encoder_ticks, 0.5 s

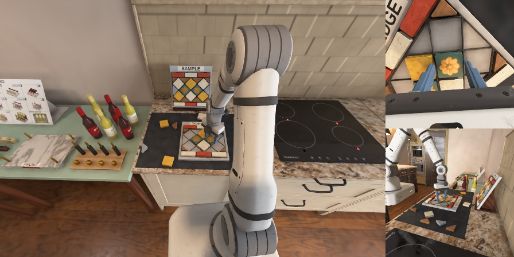R joints -1 28 122 0 29 52, 501 4 952, 0 0 -100, -78 -62 0, 55. Torso joints 574. Base. Camera 2 143 1603, 66 -5 -75, -8 -100 0
2042,2371,3435,2047,2383,2642,55,574,0,0,2048

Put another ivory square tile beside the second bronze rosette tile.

2054,2345,3433,2047,2412,2630,58,574,0,0,2048
